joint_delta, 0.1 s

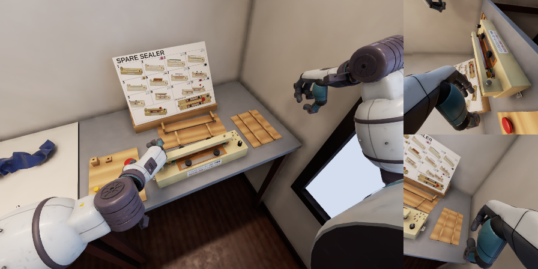R joints 10 43 38 129 46 -100 14, 471 -558 1080, 0 -1 -100, 97 -25 1, 10, tips 24 37 133, 26 80 136, 9 55 92. L joints 66 42 -86 134 -12 -69 16, 571 1 973, 80 23 -56, -36 93 -13, 55, tips 22 -21 153, 33 -96 154, 9 -96 154. Torso joints 525. Base. Head -24 48. Camera 153 -32 1497, 61 -27 -75, -41 -91 0

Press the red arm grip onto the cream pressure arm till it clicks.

Rt500500500i500500500m500500500 L503502541491580488540499t500500500i500500500m500500500 B500500500
